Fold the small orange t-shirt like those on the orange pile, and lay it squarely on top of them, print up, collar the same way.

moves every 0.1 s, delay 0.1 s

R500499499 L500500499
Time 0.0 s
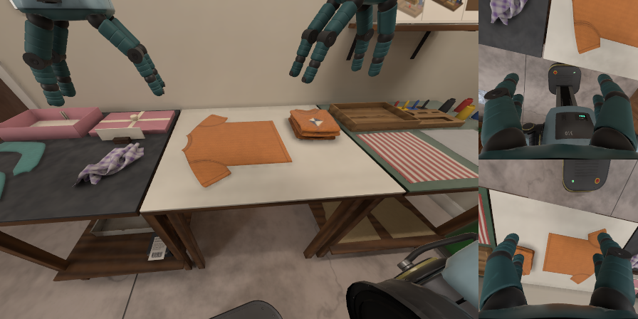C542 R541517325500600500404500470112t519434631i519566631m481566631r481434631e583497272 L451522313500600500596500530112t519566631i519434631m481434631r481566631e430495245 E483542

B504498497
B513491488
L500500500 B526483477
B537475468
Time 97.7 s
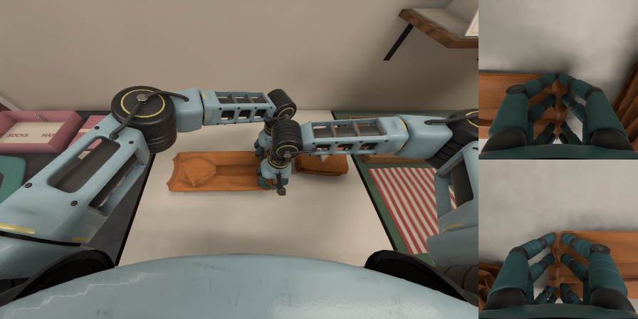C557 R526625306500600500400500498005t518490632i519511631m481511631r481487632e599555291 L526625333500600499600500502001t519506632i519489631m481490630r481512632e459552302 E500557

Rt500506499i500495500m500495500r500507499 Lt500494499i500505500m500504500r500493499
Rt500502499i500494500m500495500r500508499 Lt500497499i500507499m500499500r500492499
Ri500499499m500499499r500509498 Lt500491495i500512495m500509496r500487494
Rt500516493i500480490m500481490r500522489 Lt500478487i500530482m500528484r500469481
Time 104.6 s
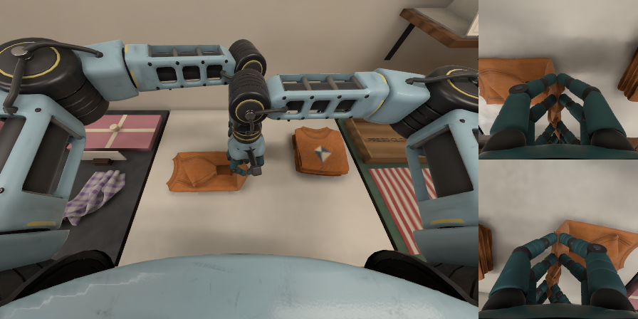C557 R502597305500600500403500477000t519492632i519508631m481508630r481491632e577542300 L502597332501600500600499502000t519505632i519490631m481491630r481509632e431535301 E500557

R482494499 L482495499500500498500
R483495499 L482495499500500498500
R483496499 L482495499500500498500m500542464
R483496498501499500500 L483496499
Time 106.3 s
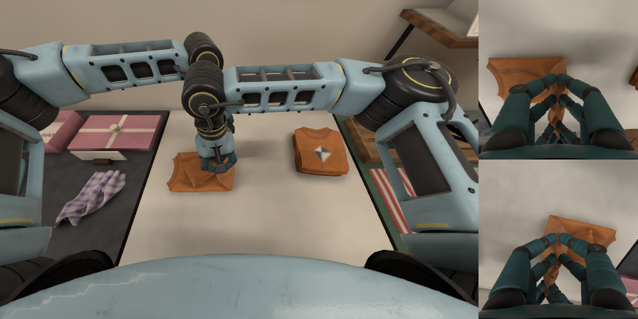C557 R486594305499600500403499475000t519492632i519508631m481508630r481491632e563541303 L486594332507600500600493502000t519505632i519491631m481492630r481509632e415535297 E500557

hold
hold
R501500499 L502499498
R502500499500500499500
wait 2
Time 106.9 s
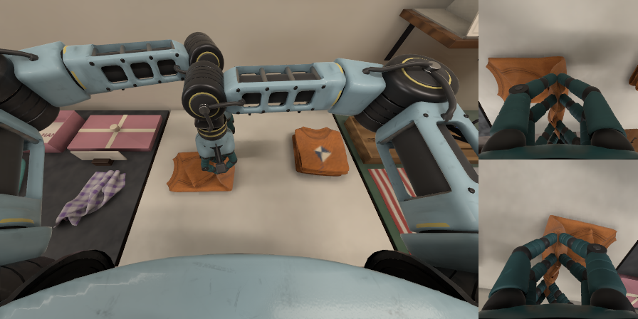C557 R487594305500600500403500475000t519492632i519508631m481508630r481491632e563541303 L486594332507600500600493502000t519505632i519491631m481492630r481509632e415535297 E500557

hold
L500500499
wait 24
R501499499 L502499500
R503499500 L504499501 B499502501
R506500502 L507499502 B498504503
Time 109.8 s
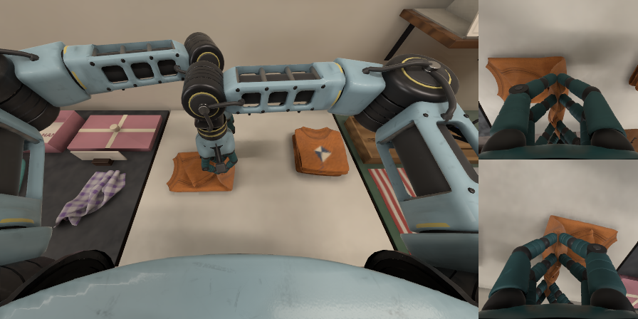C557 R487594305500600500403500475000t519492632i519508631m481508630r481491632e563541303 L487594332507600500600493502000t519505632i519491631m481492630r481509632e415535297 E500557

R509500503500501500500 L509499503500501499500 B497506504
R512500504 L513499504 B496507505
R515499506500502500500 L517500505501502499500 B494508506
R518499507 L520500506501502500500 B494510507
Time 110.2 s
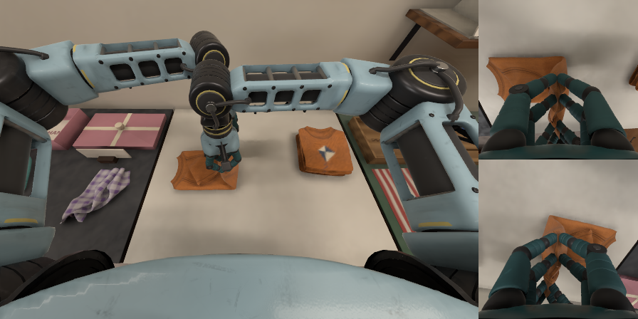C557 R490594306500600500403500477000t519492632i519508631m481508630r481491632e567541302 L491594334507600499600493501000t519505632i519491631m481492630r481509632e419536298 E500557

R521499507500502500500 L523499507501502500500 B493511507
R522500509500502500500 L524499509500502500500 B493512508
R524500509500502500500 L526500509500502500500 B492513509
R526500509500502500500 L528500509500503500500 B492514510
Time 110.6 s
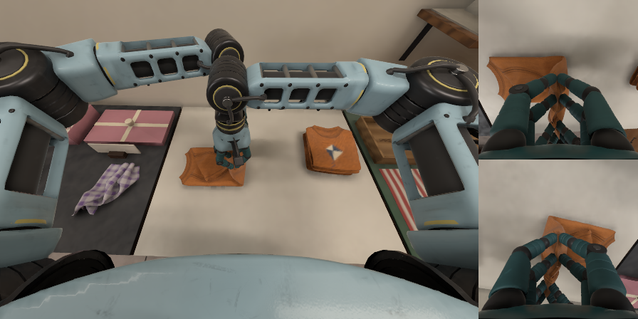C557 R497594309500600500402500479000t519492632i519508631m481508630r481491632e573541301 L498594337507600499600493499000t519505632i519490631m481492630r481509632e427536301 E500557

R526499509500502499500 L528500509 B492514510
R526499509500503499500 L529499509501503499500 B492514509
R526499510 L528499509 B492513509
R526500509500502500500 L528499508501502499500 B492513509
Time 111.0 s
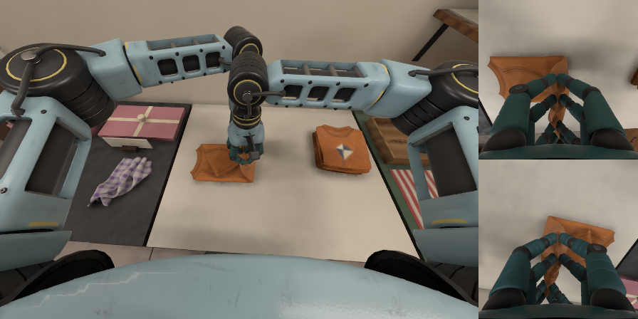C557 R506594313500600500402500482000t519492632i519508631m481508630r481491632e581542299 L507594340507600499600493496000t518505632i519490631m481491630r481509632e437537302 E500557

R525500508501502500500 L527499508501502500500 B493512508
R522500507501502500500 L525500507501502500500 B493511507
R520499506500502500500 L522500506501502500500 B494510507
R518499505 L519500505 B495509506
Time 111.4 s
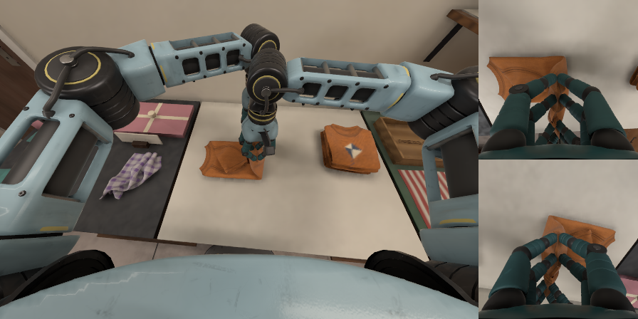C557 R513594316500600500401500484000t519492632i519508631m481508630r481491632e587542297 L516595343507600499600493493000t518505632i519490631m481491630r481509632e447539302 E500557

R515499504500501499500 L516499504501502499500 B496507505
R512500504500501499500 L513499503 B497505504
R508500502 L509499502 B498504503
R505500501 L506499501
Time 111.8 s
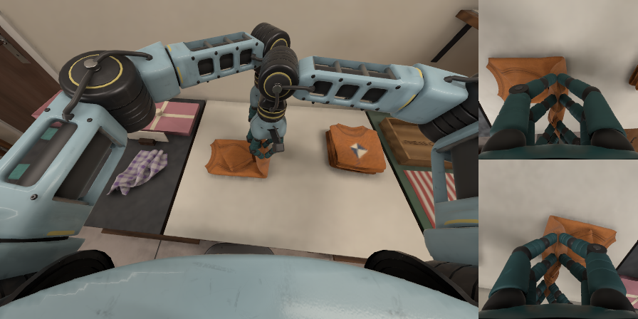C557 R518594317500600500401500485000t519492632i519508631m481508630r481491632e590542295 L520594344507600499599493492000t518505632i519490631m481491630r481509632e453539302 E500557

hold
hold
hold
L499500498500500500500
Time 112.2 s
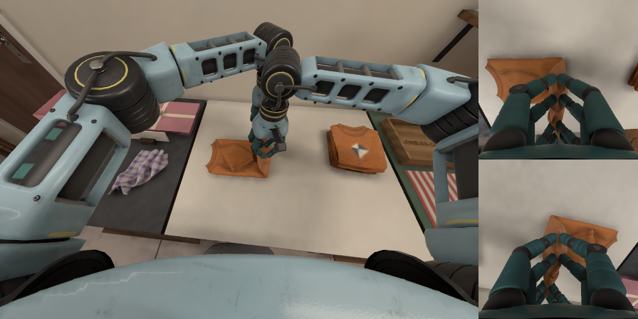C557 R518595317500600500401500485000t519492632i519508631m481508630r481491632e591543295 L521594345507600499599493491000t518505632i519490631m481491630r481509632e453539301 E500557

hold
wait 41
R497500499 L496499499
R494500499 L494499499500500499500
R491500499500501499500 L490499499500500498500
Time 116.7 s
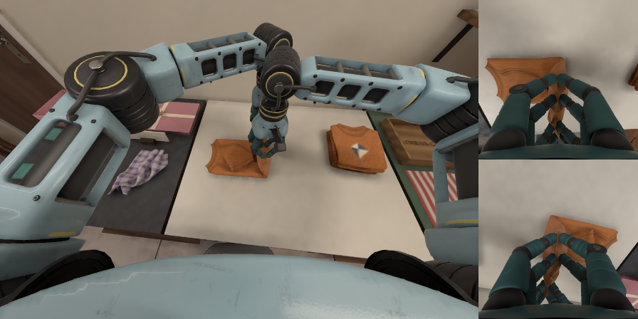C557 R518595317500600500401500485000t519492632i519508631m481508630r481491632e590543295 L520594345507600499599493492000t518505632i519491631m481491630r481508632e452539302 E500557

R489500499 L488500499
R487500499500501499500 L487500499500500497500
R486500499500501499500 L486501499
R485500500500502499500 L485501499499500497500
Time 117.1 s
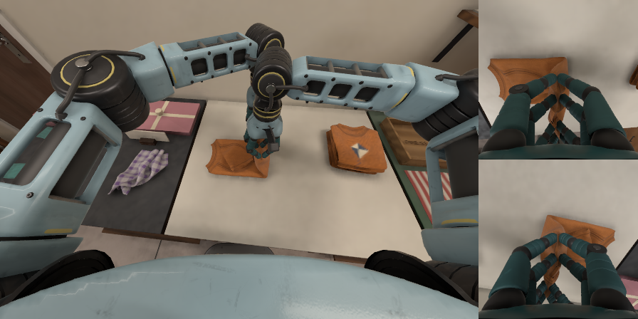C557 R514595317502600499401501487000t519492632i519508631m481508630r481491632e587542297 L517595345510599499599490491000t518505632i519491631m481491630r481508632e447539302 E500557

R484501500501502498500 L484501500499500497500
R483502500 L483501500499500497500
R483502499501502498500 L482502500500500497500
R482503499 L481503500500500496500
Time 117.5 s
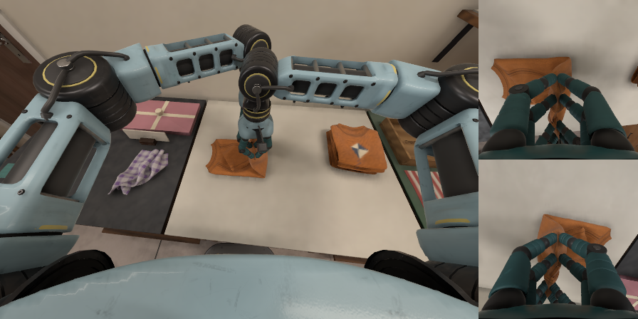C557 R509595318504600500401503489000t519492632i519508631m481508630r481491632e581542299 L512595345513599499599487492000t518505632i519491631m481492630r481508632e441540303 E500557

R482503499500502498500 L481503500499500496500
R481504500 L481503500499500496500
R481504501500502498500 L481504500499500496500
R481505501500501498500 L481506500499500495500
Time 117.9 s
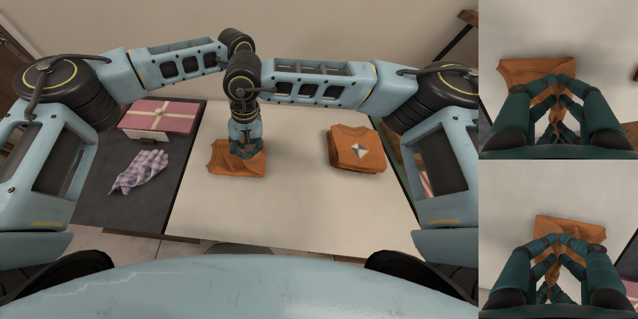C557 R503597318506600499401506491000t518492632i519508631m481508630r481491632e574542301 L506597345518598498598482492000t518505632i519491631m481492630r481508632e433541302 E500557

R481507500500501498500 L480507501499500495500
R481508500500501498500 L480509501499500495500
R481509500501501497500 L480509501500500495500
R481510501501501497500 L481510501500500494500
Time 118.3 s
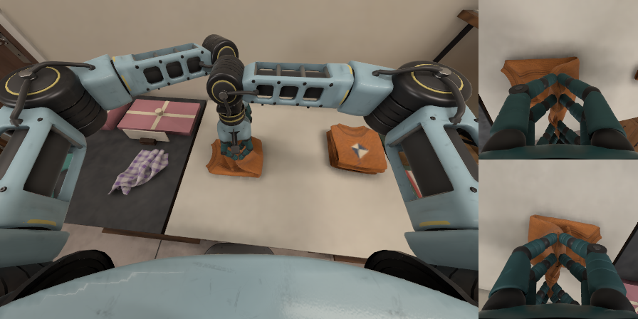C557 R497599318509600499401508492000t518492632i519508631m481508630r481491632e567543303 L500599346524597497597476492000t518506632i519491631m481492630r481508632e425544301 E500557

R482511500500501497500 L481511500499500494500
R482512500500502498500 L482512500499500494500i500544461
R483512500500502498500 L483512500499500495500
R484512500 L484513500500500495500
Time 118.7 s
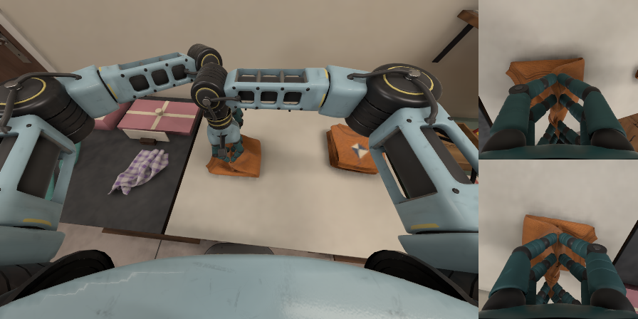C557 R491603319512599498401512494000t518492632i519508631m481508630r481491632e559544303 L494603346530595497595470492000t518506632i519491631m481492630r481509632e418547299 E500557

R485513500501501498500 L485512500500500496500
R486513500501501498500 L485513500500500496500
R487513500501502497500 L486513500499500496500
R488513500 L487513500499500496500
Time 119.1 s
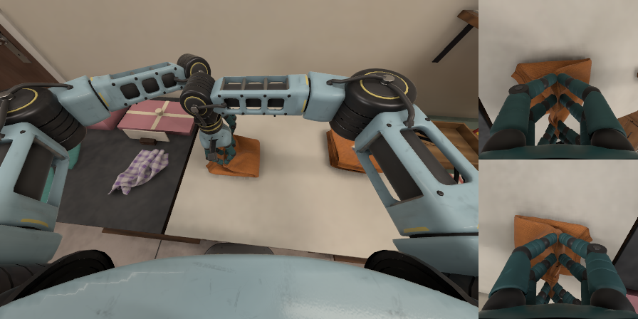C557 R486608319514599499401514496000t518492632i519508631m481508630r481491632e553546303 L489607347535594497593465492000t518506632i519491631m481492630r481509632e413551297 E500557

R488513500500502498500 L488513500500500496500
R489512499500501498500 L489513500500500497500
R490512499500501498500 L489512499500500497500
R491511499501501498500 L491511499500500497500
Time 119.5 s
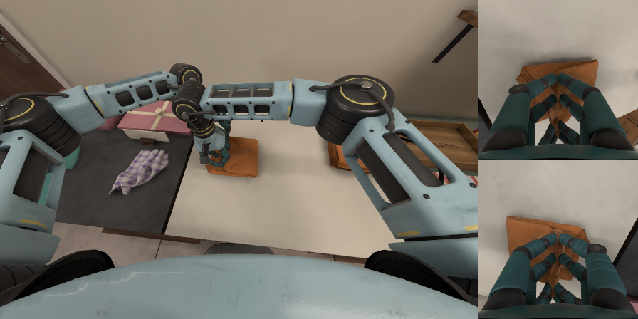C557 R483612320517598498402517498000t518492632i519508631m481508630r481491632e547549302 L485612347538592496592461492000t518506632i519491631m481492630r481509632e410553296 E500557

R492511500501502498500 L492511500
R492510500501502498500 L493510500500500498500
R493509500 L493509500500500498500
R494507500501502499500m500458463 L494508500
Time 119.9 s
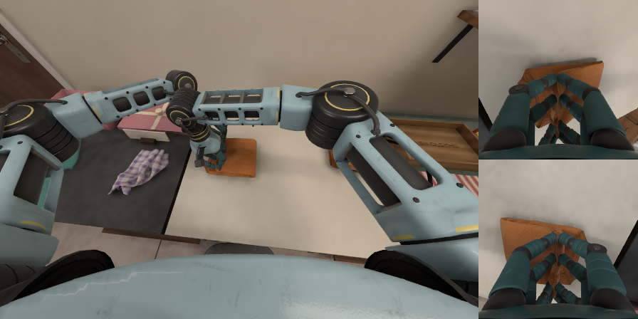C557 R480615320520598498402520500000t518492632i519508631m481507630r481491632e542550301 L482615347541591496591459492000t518506632i519491631m481492630r481509632e407556294 E500557

R496506500 L495507499
R498504499500501499500 L497504499500500499500
hold
hold
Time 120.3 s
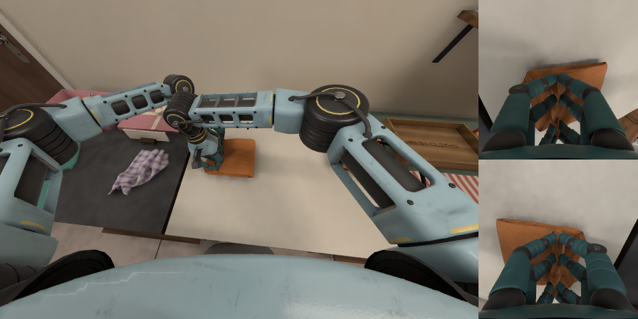C557 R479617320521598498402521501000t518492632i519508631m481507630r481491632e540551301 L481617347542591496590458492000t518506632i519491631m481492630r481509632e406557294 E500557

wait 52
R501500499 L501500499t500466474
R500502499t500529480i500461469m500462470r500540467 L501501499500500502500t500469478i500540468m500537471r500460467
R500504499500500501500t500512492i500481488m500481488r500521486 L501503499500500504500t500488491i500521487m500518489r500479486
R500504499501500502500t500492498i500506499m500506499r500496497 L501504500500499505500t500509497i500496498m500494499r500505497
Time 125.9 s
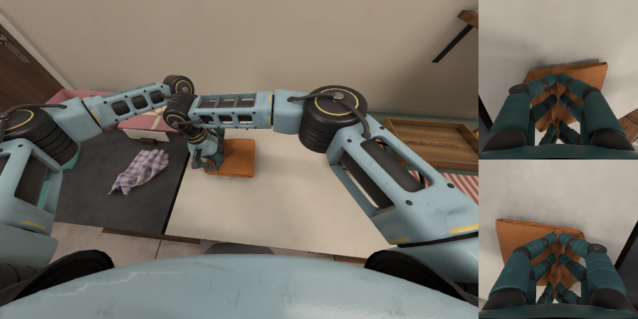C557 R478618320521598498402521501000t518491631i519508631m481508630r481490632e540552301 L481618347541591496591459492000t519506632i519491631m481492630r481509632e407557294 E500557

R499504499501500503500t500487500i500514501m500514501r500488499 L501503500501499506500t500516499i500487500m500486501r500513499
Rt500485500i500517501m500517501r500487499 L500502500501499506500t500517500i500484501m500484502r500514500
R499501500500500503500t500490501i500512501 L499501499501500506500t500511501i500488502r500512501
R499501500500500503500t500497500i500505500m500505500r500495500 L499501499501500506500t500503501i500495501m500495501r500505501
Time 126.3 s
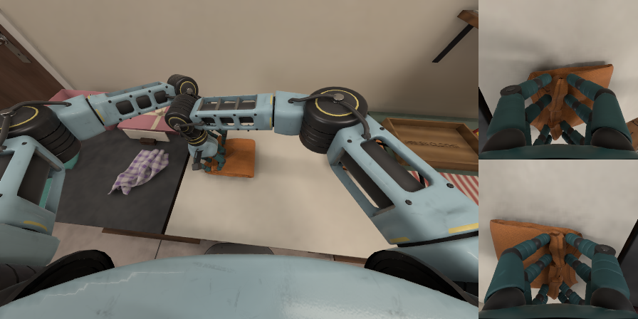C557 R478619320518598498402518501029t518477631i519522631m481522631r481478631e541552301 L480619348535594497593465493028t519523631i519479631m481478631r481522631e409556295 E500557

R498501500500500503500t500501500r500499500 L499501499501500506500t500499500i500499500m500499500r500501500
R498501499500500503500t500505499i500491498m500491498r500508498 L498500499501500506500m500501500r500499500
R498500499501500503500t500513496i500479493m500479493r500520493 L498500499500500506500
R497500499501500503500t500519492i500470486m500470487r500529487 L497499499500500506500
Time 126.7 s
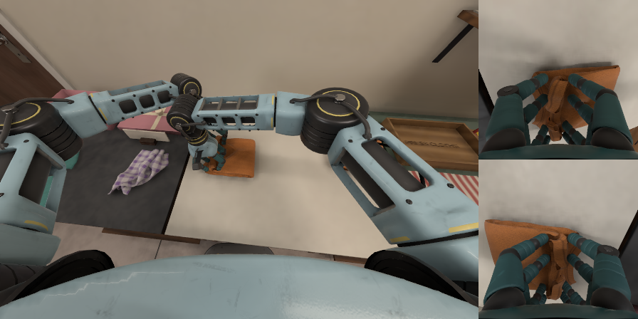C557 R477619320515599499401515501017t518482630i519515629m481516629r481484629e542553301 L480619348529596497595471493028t519522631i519478631m481477631r481523631e410555296 E500557

R497500499501500503500t500513496i500481492m500481493r500519493 L497500499500500506500
R496500499500500503500t500504500i500494499m500493499r500507499 L497500499501500506500
R497500499500500503500t500501501i500499501m500497500r500503500 L497500499501500505500
R498499499t500500501i500500502m500499501r500501501 L498499499501500504500
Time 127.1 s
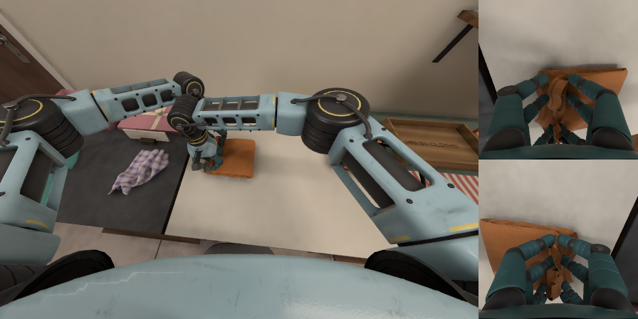C557 R475620320512599499401512501002t518488628i519507627m481509628r481491628e542553301 L478620348523597498597477493028t519522631i519478631m481478631r481522631e411553296 E500557

Rt500500501i500501502m500500501r500500501
Rt500499501i500502501m500501501r500499501
Rt500499501i500502501m500502501r500498501 L500499499
Ri500502501r500498501
